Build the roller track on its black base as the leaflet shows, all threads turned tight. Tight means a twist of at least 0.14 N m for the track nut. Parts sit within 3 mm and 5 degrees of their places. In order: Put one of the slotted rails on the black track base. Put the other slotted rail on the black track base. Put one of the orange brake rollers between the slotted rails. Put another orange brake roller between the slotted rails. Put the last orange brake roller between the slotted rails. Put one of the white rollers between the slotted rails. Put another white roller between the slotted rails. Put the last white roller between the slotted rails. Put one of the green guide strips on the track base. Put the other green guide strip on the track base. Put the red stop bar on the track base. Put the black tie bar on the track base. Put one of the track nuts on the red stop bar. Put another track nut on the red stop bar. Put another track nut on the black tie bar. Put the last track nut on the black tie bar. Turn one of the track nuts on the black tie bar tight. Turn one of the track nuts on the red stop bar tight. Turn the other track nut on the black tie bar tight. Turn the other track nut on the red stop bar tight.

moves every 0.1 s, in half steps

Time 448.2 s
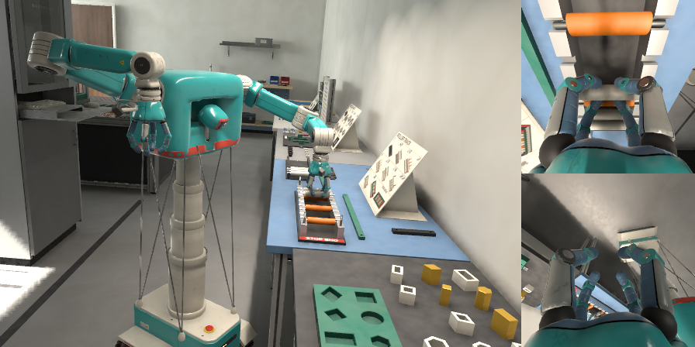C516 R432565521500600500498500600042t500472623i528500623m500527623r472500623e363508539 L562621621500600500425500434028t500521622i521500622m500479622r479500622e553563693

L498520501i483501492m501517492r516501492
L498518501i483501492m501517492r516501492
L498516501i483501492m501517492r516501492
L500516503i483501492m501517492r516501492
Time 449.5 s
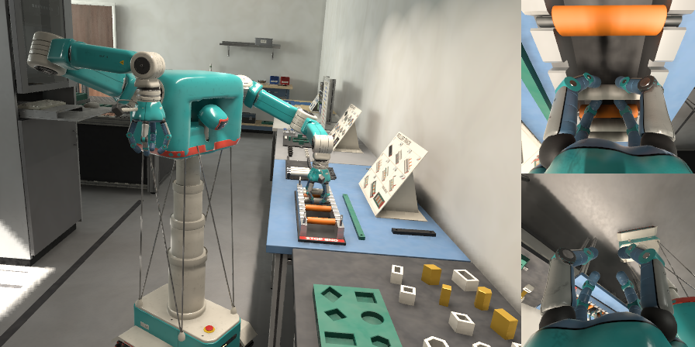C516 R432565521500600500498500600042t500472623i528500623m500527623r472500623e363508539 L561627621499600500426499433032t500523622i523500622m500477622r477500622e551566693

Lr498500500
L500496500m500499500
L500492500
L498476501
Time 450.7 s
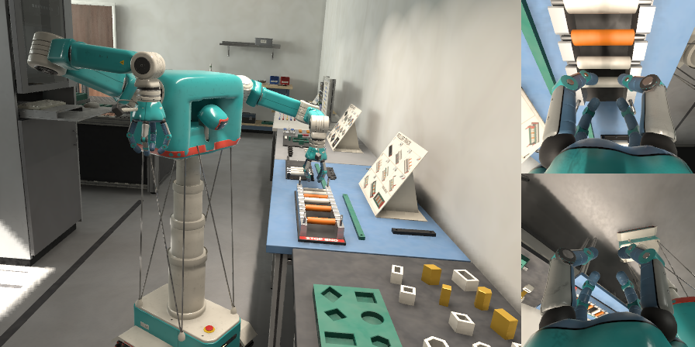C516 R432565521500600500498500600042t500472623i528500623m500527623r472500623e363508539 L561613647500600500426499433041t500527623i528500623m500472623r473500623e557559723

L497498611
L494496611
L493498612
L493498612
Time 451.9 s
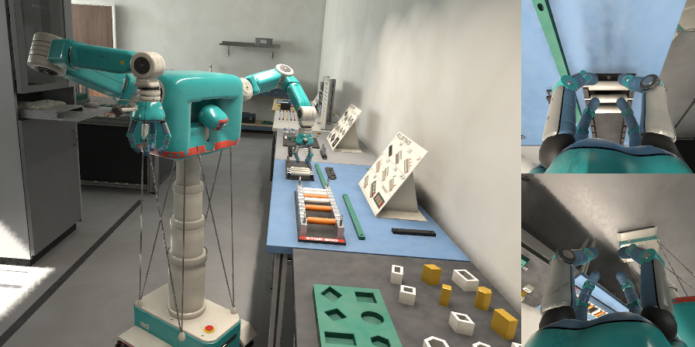C516 R432565521500600500498500600042t500472623i528500623m500527623r472500623e363508539 L557614722499600500426499433041t500527623i528500624m500472623r473500623e528521776

L504498614
L503508606
L504520594
L502532560
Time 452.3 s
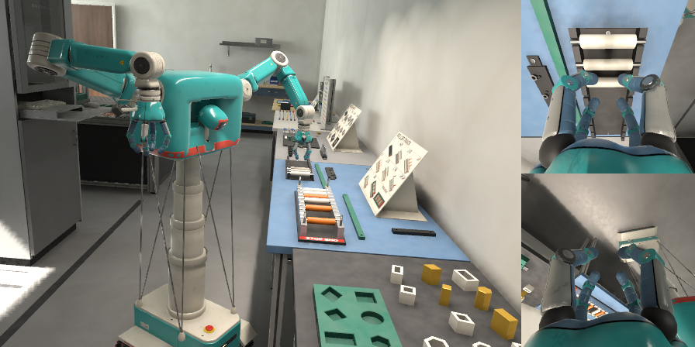C516 R432565521500600500498500600042t500472623i528500623m500527623r472500623e363508539 L558616744499600499426499433041t500527623i528500624m500472623r473500623e521509776

L500536527
L500524507
hold
L499498498
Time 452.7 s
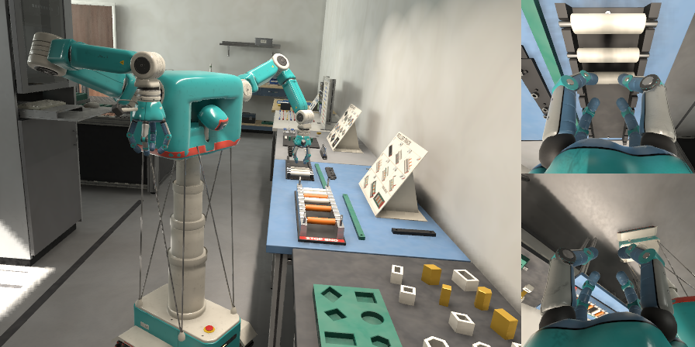C516 R432565521500600500498500600042t500472623i528500623m500527623r472500623e363508539 L558622748499600500426499433041t500527623i528500624m500472623r473500623e522512777

hold
L500500500
L500510500
L500522500502500499500
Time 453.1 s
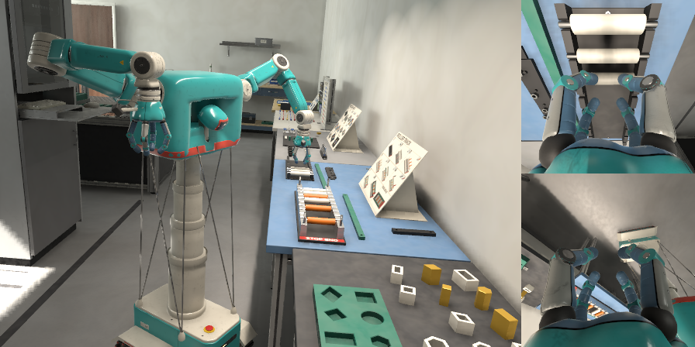C516 R432565521500600500498500600042t500472623i528500623m500527623r472500623e363508539 L558623748499600500426499433041t500527623i528500624m500472623r473500623e522513777

L498530501
L498534501
L498530501
L498524501t500496500i495500500m500505500r504500500
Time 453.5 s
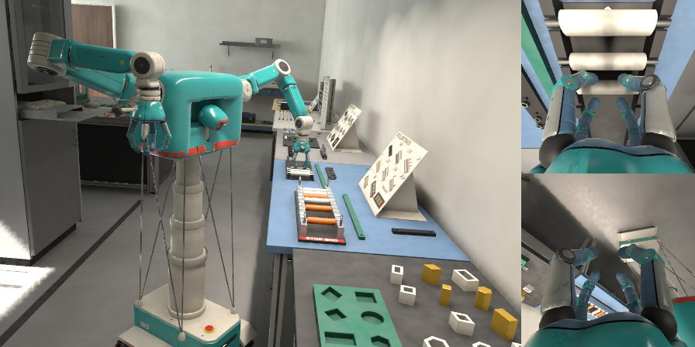C516 R432565521500600500498500600042t500472623i528500623m500527623r472500623e363508539 L558630748499600500426500433041t500527623i528500624m500472623r473500623e524519778

L500516500t500495500i494500500m500506500
L500508500t500495500r505500500
Lt500497499i494500498m500506498r505500499
Lt500492496i487500494m500513494r512500495
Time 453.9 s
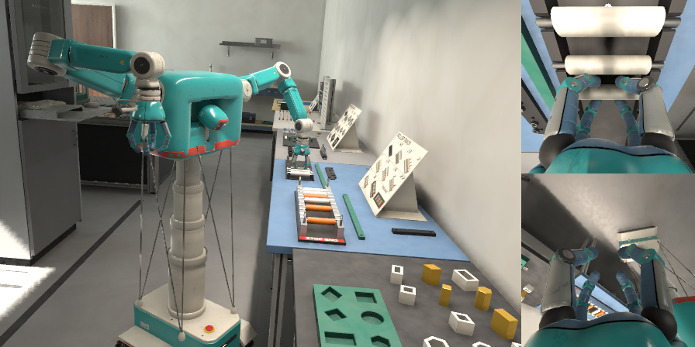C516 R432565521500600500498500600042t500472623i528500623m500527623r472500623e363508539 L558632748499600500426500433032t500523623i522500623m500477623r477500623e525522778

Lt500489495i483500492m500518492r516500493
Lt500491496i486500494m500515494r513500494
Lt500493497i488500495m500512495r511500495
Lt500495498i491500496m500509496r508500497
L500494500
L500476500
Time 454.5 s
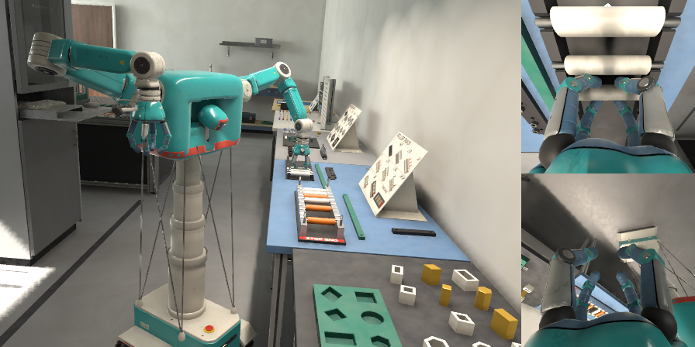C516 R432565521500600500498500600042t500472623i528500623m500527623r472500623e363508539 L558632748499600500426500433029t500522622i521500622m500478622r478500622e525522778

L500454500t500494498i490500496m500510496r509500496
L499428496
L500408490i489500496m500511496r510500496
L501406467t500492497i487500495m500513495r512500495
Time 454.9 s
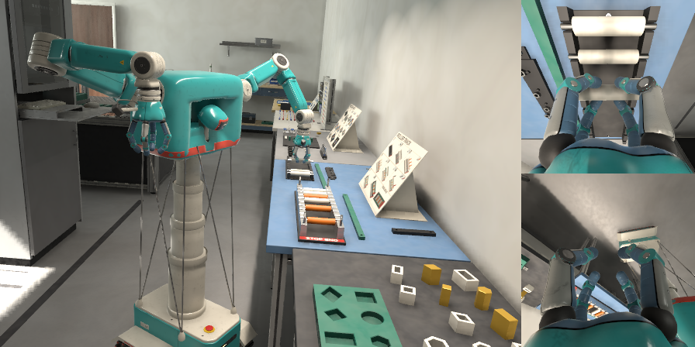C516 R432565521500600500498500600042t500472623i528500623m500527623r472500623e363508539 L558619747499600500426500433029t500522622i521500622m500478622r478500622e521510776

L502418444t500491496i486500494m500514494r513500494
L503444419
L504470403i487500494r512500495
L503488396m500513494
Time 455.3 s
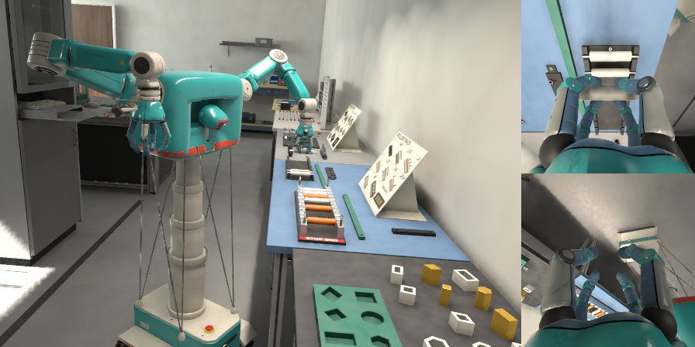C516 R432565521500600500498500600042t500472623i528500623m500527623r472500623e363508539 L558606731499600501426500433029t500521622i521500622m500479622r479500622e522509776

L502494394t500492496
L501496393e561600485
L501498393e567598466
L502498394t500491496i486500493m500515493r514500494e566596452
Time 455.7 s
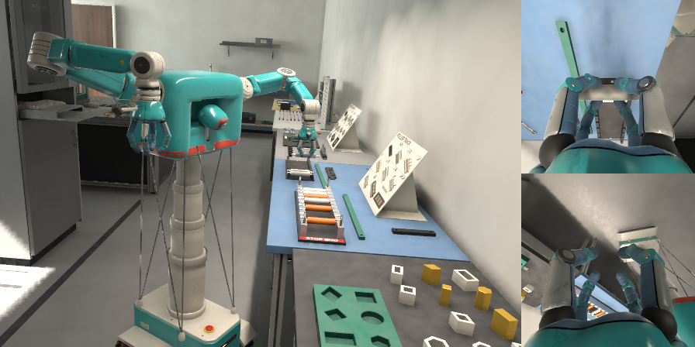C516 R432565521500600500498500600042t500472623i528500623m500527623r472500623e363508539 L559605708500600501426500433029t500521622i521500622m500479622r479500622e534530772

L502498394t500490496i484500493m500516493r515500494e564588436
L501498393r516500493
L501498393
L499498394r515500493
